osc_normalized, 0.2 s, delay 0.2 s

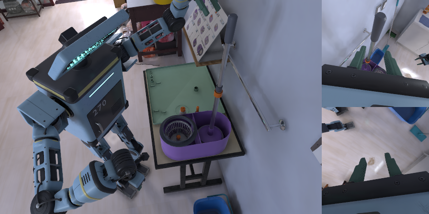R 417 -261 1077, 0 0 -100, 100 -6 0, 45. L 468 329 1543, 73 -38 -57, -46 -89 1, 45. Base. Camera 728 -446 1959, -36 52 -77, 86 50 -7

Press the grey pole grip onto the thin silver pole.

[0.000, 0.000, 0.000, 0.000, 0.000, 0.000, 0.18, -0.002, -0.001, 0.000, 0.000, 0.000, 0.000, 0.18, 0.000, 0.000, 0.000]
